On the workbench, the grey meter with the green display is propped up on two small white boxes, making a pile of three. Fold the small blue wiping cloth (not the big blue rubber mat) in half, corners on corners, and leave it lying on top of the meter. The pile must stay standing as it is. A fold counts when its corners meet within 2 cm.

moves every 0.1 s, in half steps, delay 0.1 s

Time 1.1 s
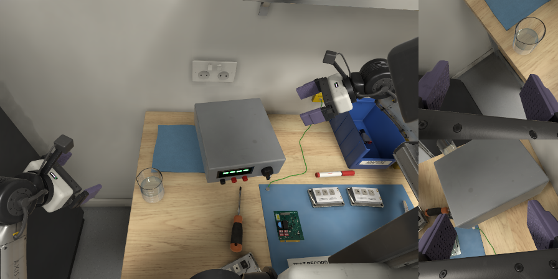C553 R569623372422562507514506599094e668638340 L435639325529570565573528437094e429660234

hold
L500500502
L502500504 B500500502
L504500506500502500500 B500500504
L507500507 B501500505
L507500511500502500500 B501500507
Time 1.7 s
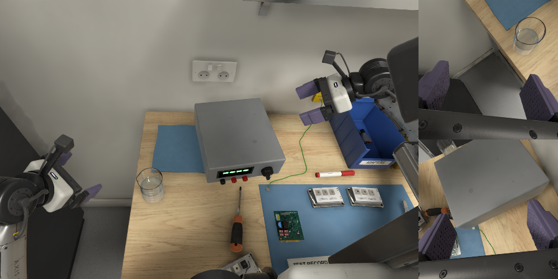C553 R569623372422562506513506599094e667638340 L435639325529570565573528437094e429660233

L509500515500504500500 B501500509
L512500519500504500500 B501500510
L514498519500506500500 B501500512
L516498523500506500500 B501500513
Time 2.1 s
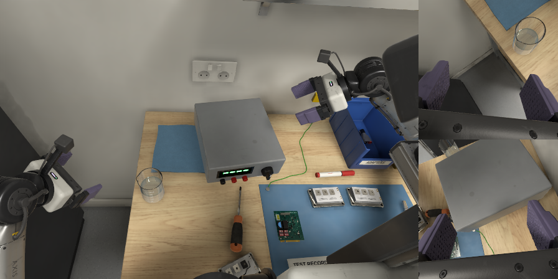C553 R566623372422562505511506599094e665638343 L435639325529570565573528437094e428658232

L516500525500506500500 B501500515
L518500527500506500500 B501500516
L518500529500506500500 B502500518
L521500530500508500500 B502500519
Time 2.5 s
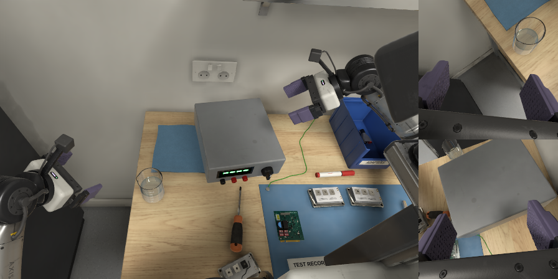C553 R560623373422562501507506600094e661638347 L435639325529570565573528437094e426655230

L521500534500508500500 B502500521
L523500536500508500500 B502500522
L525500536500508500500 B502499522
L525498538502510500500 B502499523
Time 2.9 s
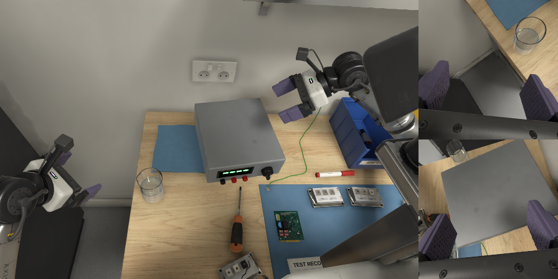C553 R553623373422562497501506600094e655638353 L435639325529570565573528437094e424650226

L527500538502510500500 B502500524
L525500538500510500500 B502500525
L525498540500510500500 B502500525
L527500542500510500500 B502500525
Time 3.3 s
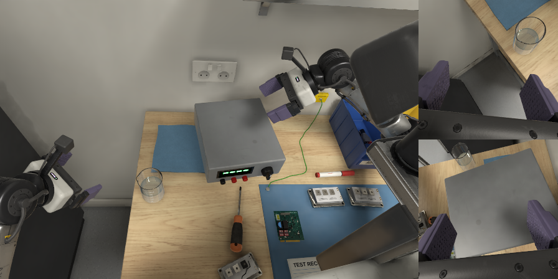C553 R545623372422562491494506600094e648638360 L435639325529570565573528437094e422643222

L527500542500510500500 B502499526
L527500542500510500500 B502499526
L529500542500510500500 B503500526
L527500542500510500500 B503500526
